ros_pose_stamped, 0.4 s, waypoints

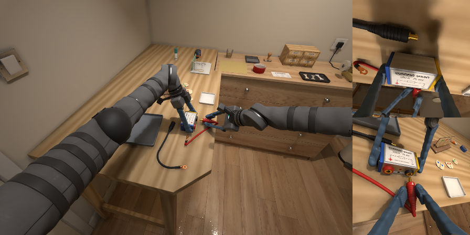R 674 -145 32, 57 54 -62, 80 -21 56, 19. L 675 -62 27, -10 -42 -90, 97 -26 1, 109. Camera 104 1 564, 74 1 -67, 2 -100 0
right_pose: {position: {x: 0.6743, y: -0.1454, z: 0.0318}, orientation: {x: 0.645, y: 0.627, z: 0.437, w: 0.008}}
right_gripper: {position: 0.0192}
left_pose: {position: {x: 0.6745, y: -0.0620, z: 0.0273}, orientation: {x: 0.774, y: 0.594, z: -0.173, w: 0.138}}
left_gripper: {position: 0.1085}

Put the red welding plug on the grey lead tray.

right_pose: {position: {x: 0.6745, y: -0.1455, z: 0.0338}, orientation: {x: 0.645, y: 0.627, z: 0.437, w: 0.005}}
right_gripper: {position: 0.0003}
left_pose: {position: {x: 0.6746, y: -0.0604, z: 0.0305}, orientation: {x: 0.774, y: 0.592, z: -0.174, w: 0.145}}
left_gripper: {position: 0.1237}
